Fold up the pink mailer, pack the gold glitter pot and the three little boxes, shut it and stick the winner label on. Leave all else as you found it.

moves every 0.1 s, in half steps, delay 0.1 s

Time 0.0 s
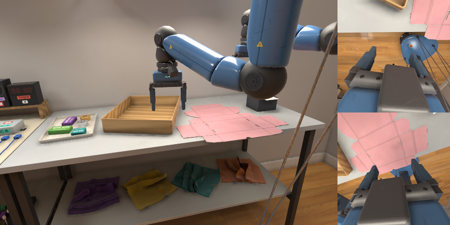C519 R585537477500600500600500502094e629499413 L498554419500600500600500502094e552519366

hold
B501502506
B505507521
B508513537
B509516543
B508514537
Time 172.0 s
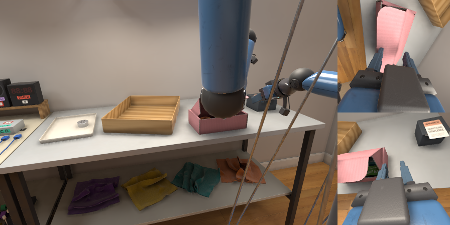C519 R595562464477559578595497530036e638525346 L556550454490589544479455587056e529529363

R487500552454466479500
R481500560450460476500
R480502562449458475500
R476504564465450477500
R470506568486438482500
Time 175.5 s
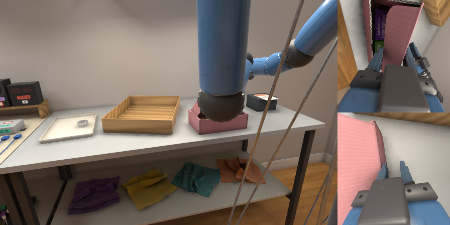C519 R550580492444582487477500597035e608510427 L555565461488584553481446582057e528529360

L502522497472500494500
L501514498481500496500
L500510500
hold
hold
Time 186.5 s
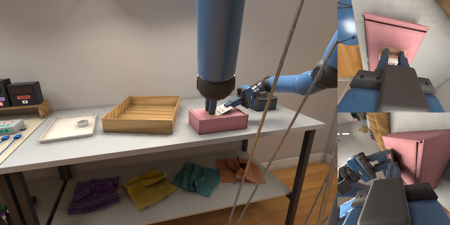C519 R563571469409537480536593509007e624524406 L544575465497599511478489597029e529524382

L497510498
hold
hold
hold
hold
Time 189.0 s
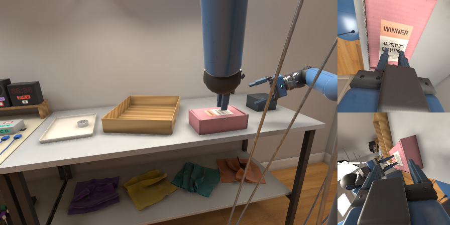C519 R594558474410538520537593492080e630529385 L561572469497599511478489597030e536520388

L505522504
L500518500
L498510499
hold
hold
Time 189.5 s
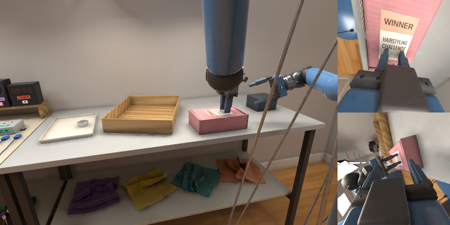C519 R594558474410538520537593492080e630529384 L562575469498599511478489597029e537520388

hold
hold
hold
R500500503 L498510499500500500500
hold
hold
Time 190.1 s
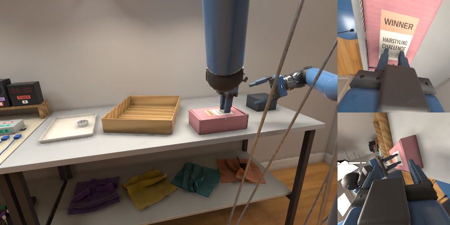C519 R594558474410538520537593492080e630529385 L562575469498599510478489597030e537520389

hold
L464478491505502494540
L427450484509502487540
L399446479515504483540
L386460473517506480540
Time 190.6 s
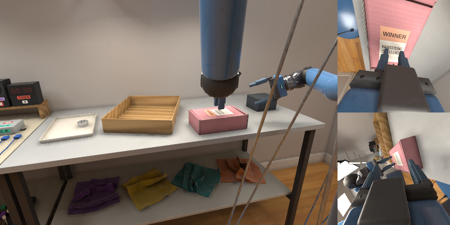C519 R594559474409538520537593492080e630529385 L549568467506598516478485597032e529524380

L380468472518504479540
L380470474517504480534
L392472478516504482500
L405476480515504483500
L436484486510502490500
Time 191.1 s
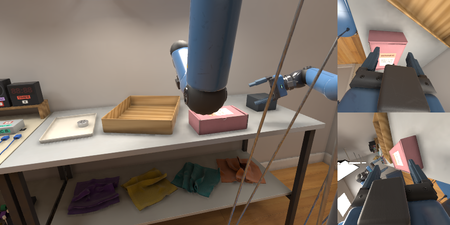C519 R594558474409538520537593492080e630529385 L521560460524592530478475594080e520528367

L467492491504502495500
L487496498
hold
hold
hold
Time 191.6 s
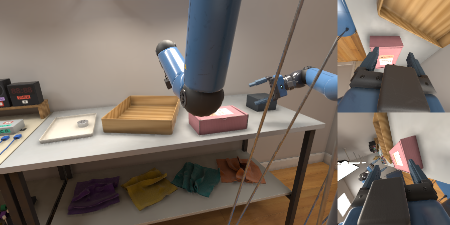C519 R594559474409538520537593492080e630529385 L514558458528590533479473594080e518528365

hold
hold
hold
hold
hold
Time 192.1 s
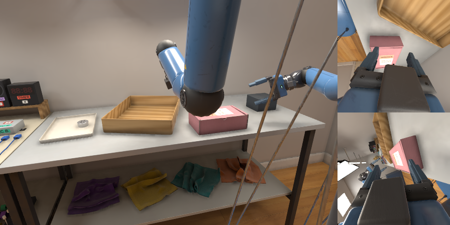C519 R594559474410538520537593492080e630529385 L514558458528590533479473594080e518528365

hold
hold
hold
hold
hold
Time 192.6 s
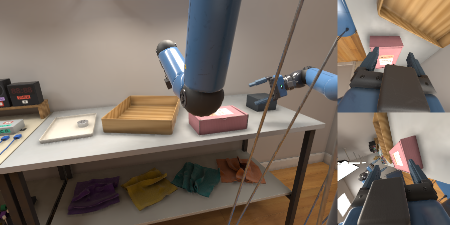C519 R594559474410538520537593492080e630529385 L514558458528590533479473594080e518528365

done
